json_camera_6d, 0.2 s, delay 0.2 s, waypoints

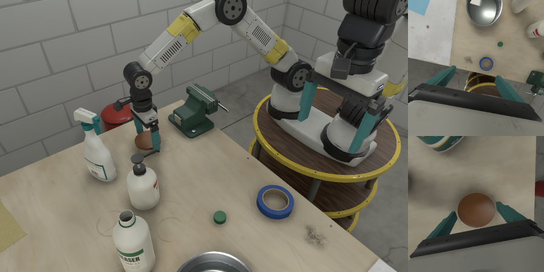R -207 10 1107, 0 74 67, -62 -53 58, 110. L 251 -13 607, -1 74 67, -62 -53 58, 110. Camera 791, 1 -74 -67
{"right": {"position": [-0.207, 0.010, 1.107], "rotation": [-0.787, 0.411, -0.460, -0.617, -0.530, 0.582], "gripper": 0.110}, "left": {"position": [0.251, -0.013, 0.607], "rotation": [-0.788, 0.409, -0.461, -0.616, -0.531, 0.582], "gripper": 0.110}}

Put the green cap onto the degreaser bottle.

{"right": {"position": [-0.196, -0.007, 1.076], "rotation": [-0.788, 0.409, -0.461, -0.616, -0.531, 0.582], "gripper": 0.110}, "left": {"position": [0.251, -0.013, 0.607], "rotation": [-0.788, 0.408, -0.461, -0.616, -0.531, 0.582], "gripper": 0.110}}
